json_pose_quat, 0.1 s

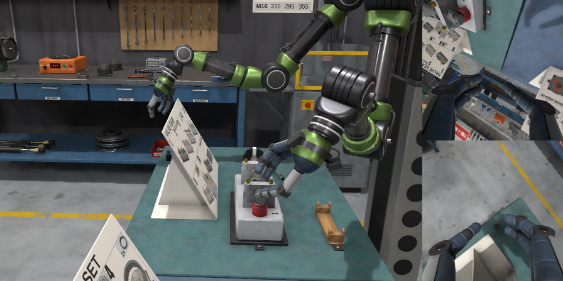R 750 -171 203, 29 -29 -91, -51 -85 11, 40, tips 0 -29 146, 12 28 147, -12 28 147. L 409 573 257, 62 -33 -72, -1 91 -42, 36, tips 0 27 145, 12 -26 146, -12 -26 146. Base. Camera 491 1310 585, 4 -95 -32, -100 -4 1
{"right": {"position": [0.750, -0.171, 0.203], "rotation": [0.105, 0.946, -0.250, 0.179], "gripper": 0.040, "thumb": [0.000, -0.029, 0.146], "index": [0.012, 0.028, 0.147], "middle": [-0.012, 0.028, 0.147]}, "left": {"position": [0.409, 0.573, 0.257], "rotation": [0.318, -0.073, 0.923, -0.203], "gripper": 0.036, "thumb": [0.000, 0.027, 0.145], "index": [0.012, -0.026, 0.146], "middle": [-0.012, -0.026, 0.146]}, "base": [0.000, 0.000, 0.000]}

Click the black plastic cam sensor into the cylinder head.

{"right": {"position": [0.737, -0.175, 0.172], "rotation": [0.066, 0.936, -0.326, 0.114]}, "left": {"thumb": [0.000, 0.026, 0.145], "index": [0.012, -0.026, 0.147]}}
